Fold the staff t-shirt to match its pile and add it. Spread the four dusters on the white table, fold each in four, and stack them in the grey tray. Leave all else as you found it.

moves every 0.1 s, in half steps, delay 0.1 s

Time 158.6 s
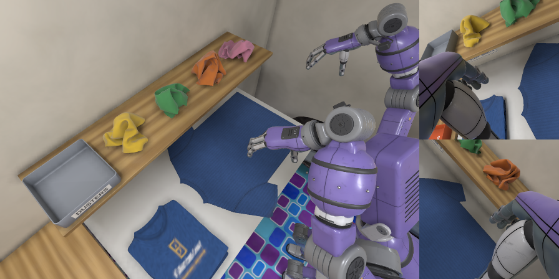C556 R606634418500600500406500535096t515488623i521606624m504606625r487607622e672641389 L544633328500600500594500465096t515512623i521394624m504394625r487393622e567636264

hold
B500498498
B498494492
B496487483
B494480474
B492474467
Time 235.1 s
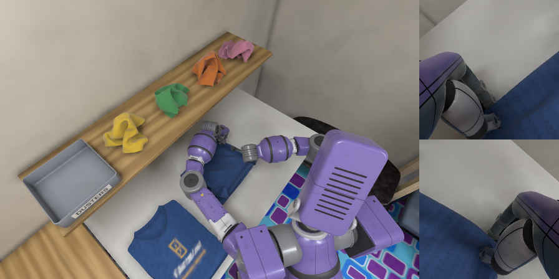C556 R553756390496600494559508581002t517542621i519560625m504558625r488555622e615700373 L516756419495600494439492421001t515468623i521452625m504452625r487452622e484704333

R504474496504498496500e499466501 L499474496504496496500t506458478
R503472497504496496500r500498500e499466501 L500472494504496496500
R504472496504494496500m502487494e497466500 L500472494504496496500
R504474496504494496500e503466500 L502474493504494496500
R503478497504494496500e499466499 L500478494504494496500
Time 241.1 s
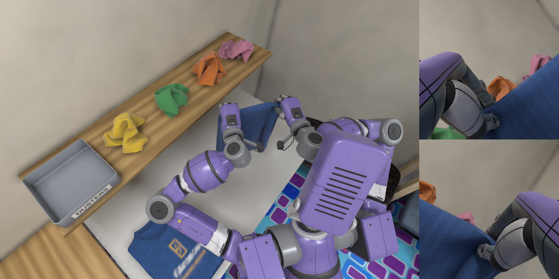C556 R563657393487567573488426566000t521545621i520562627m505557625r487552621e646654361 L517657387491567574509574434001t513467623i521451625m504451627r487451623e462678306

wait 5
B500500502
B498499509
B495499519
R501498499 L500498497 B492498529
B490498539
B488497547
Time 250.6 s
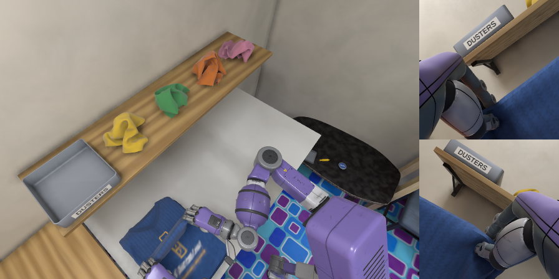C556 R481708303436570532438428531000t524545622i522561627m505555625r487549621e554688350 L450708267441569542556572460001t512467623i521452625m504451627r487451623e512709166

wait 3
R507510496499500499500 L507508496499500499500
R516520488 L514520489497500497500
R525532479499500496500e488510487 L525532479496500496500
R529540475497500494500e485512484 L530540474497500494500
R533544474497500494500 L533542471497500494500
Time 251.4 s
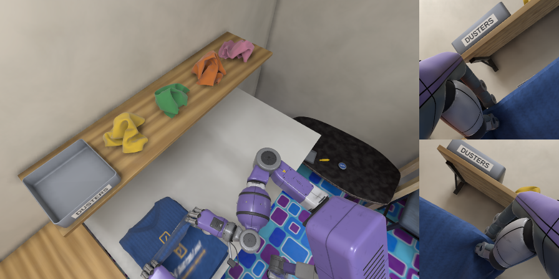C556 R483711301437571532437429532000t524545622i522561627m505555625r487549621e553689349 L453711265443571541558570459001t512467623i521452625m504451627r487451623e514710163

R533542474497500494500 L533542474497500494500
R533542474497502491500 L532542475494500494500
R532542473 L530542474494500494500
R529540472497500494500e481508477 L529540475494500494500
R529540472496498493500e474444467 L529538475496500493500
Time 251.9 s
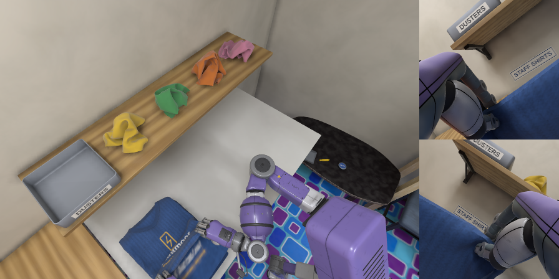C556 R492722294441575530433434534000t524545622i522561627m505555625r487549621e549695345 L461722258446575538561566456001t512467623i521452625m504451627r487451623e519713156

R527536477496500493500e470412457 L527536477497500494500
R527536479497502494500e469418447 L529538475497502494500
R527536479497502491500e473446448 L527536477496500493500
R526534478497502491500e474462450 L526534478494500494500
R526532478497500491500e480476453 L525532479494500494500
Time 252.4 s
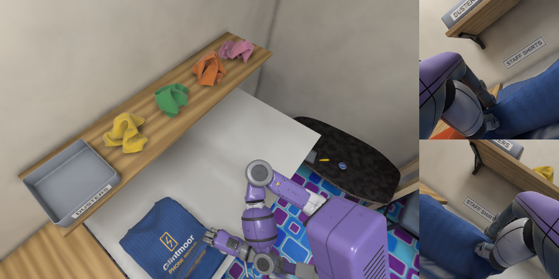C556 R499733288444578528430438535000t524545622i522561627m505555625r487549621e542681334 L469732252450579536564562454001t512468623i521452625m504451627r487451623e525713149

R525532479496500493500e481484457 L525532479496500493500
R523530481496500493500e484486460 L525530479496500493500
R522528479496500493500e485496464 L522528479496500496500
R522530479497500491500e485502464 L520532481494500494500
R520526481497500491500e488502470 L520528484496500493500
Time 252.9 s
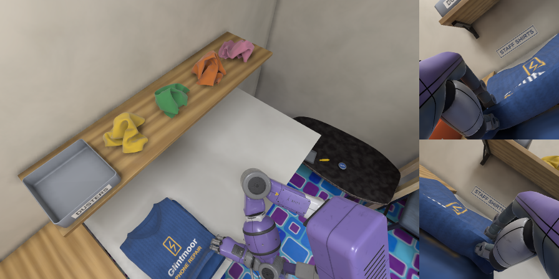C556 R506741282449582525426443537000t524545622i522561627m505555625r487549621e537677323 L475740246454582533567557452001t512468623i521452625m504451627r487451623e530713144

R516522485e489504474 L517522486497500494500t508458478
R513518490499500496500e493510484 L512516489497500497500
Re497504491 L507508493497500497500
hold
hold
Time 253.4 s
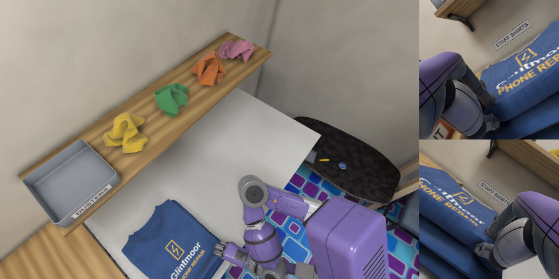C556 R509746279452585524424447538000t524545622i522561627m505555625r487549621e535678318 L479745243457585531568553450001t512468623i521452625m504451627r487451623e533712142

R501502499
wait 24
R500500500 L500502500t508458479i496525486
R501498501t495521488i498479491m499495496r500506501 L501500501t506468487i498514493m501506495r500495500
R501496501t492496499i499498497m499509499r500512501 L503498500t504492497i500491500m500486500r499481501
R503494500t491477502i500511498m499518500r500521501 L503496500t502512501i500476500m500480499r500479500
R503494497t491473503i500513499m500518501r501516500e500492494 L501496499t502516501i499477500m500477500r501479499
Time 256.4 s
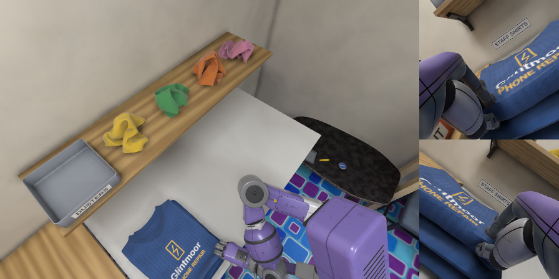C556 R510745279453585524424447538001t523544621i521562626m504558625r487555622e535677318 L479745243457585531569553450003t513466623i522449626m504447626r487444623e533712142

R503494497t494474502i500514500r501509499e500488489 L503494497t501519502i499479499m501484499r501491498
R503496497t498490501i500505500m500504500r500507499e500490489 L504494496t500507500i499492500m500493499r500496499
R504494496t500499500e500490486 L506494494t500501500i500499500m500499499
R507492493e499486487 L507492493t500498500m500501500r500499500
R510488490i500499500e499480482 L509488492
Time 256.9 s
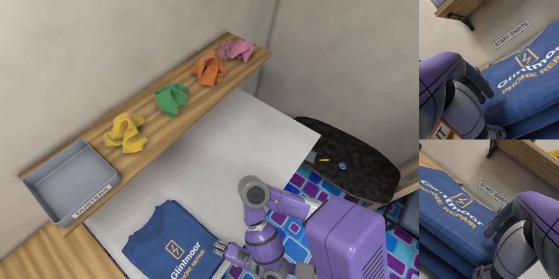C556 R511744278453585524424447538043t514517624i521575625m504575625r487574622e535675316 L480744242457585531569552450043t515482624i521424625m504424625r487426622e533712141

R514482489t500501500e501472480 L512482489
R513472490e505466485 L513472490
R508462503499494499500e518454516 L510460499499496499500
R503468511499492496500e523456533 L506458506497494494500
R500480511499494496500 L501470507
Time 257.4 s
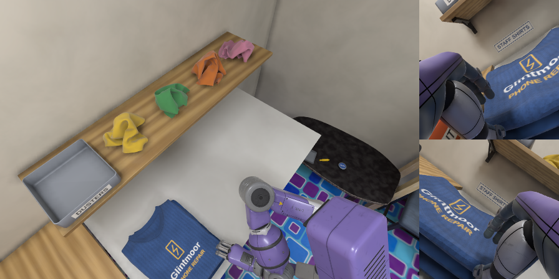C556 R513738276453585523423447537040t515519624i521574625m504575625r487575622e536667313 L483738240457585530570552451040t515481624i521426625m504425625r487425622e535708139

L500488503
hold
hold
hold
R500494500e497520517 L500492500e501500501
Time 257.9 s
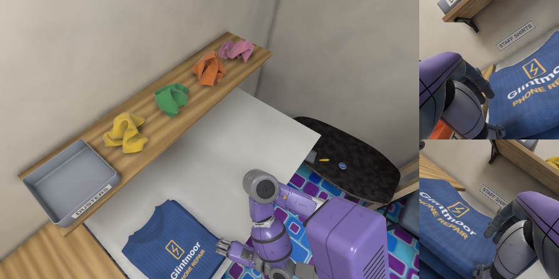C556 R513736278454586521421449535040t515519624i521574625m504575625r487575622e539664316 L483734241459586529572550452040t515481624i521426625m504425625r487425622e533707140

R500480500501500501500e498530532 L500480500e504498502
R500466503e502510528 L500466500e508494503
R501456501e508480517 L500456500e508486503
R500448500e511464514 L500446500500500503500e507482504
R500448500499500501500e511462512 L500446500e506478506
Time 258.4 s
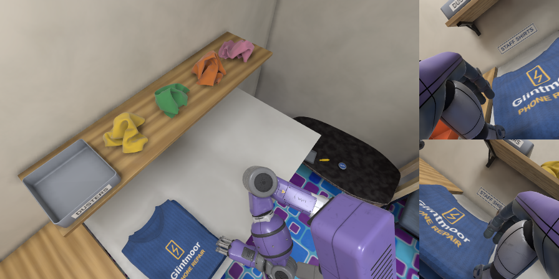C556 R514729278453586522422448535040t515519624i521574625m504575625r487575622e539665322 L483727241459586529571550452040t515481624i521426625m504425625r487425622e534705141

R500452500e508464509 L500452500e507474504
R499452499e508464509 L500454500e504472504
R499456499e508468509 L500458500e504474504
R500462500e507470507 L500460500e504474504
R500460500e508468506 L500458500e506474506
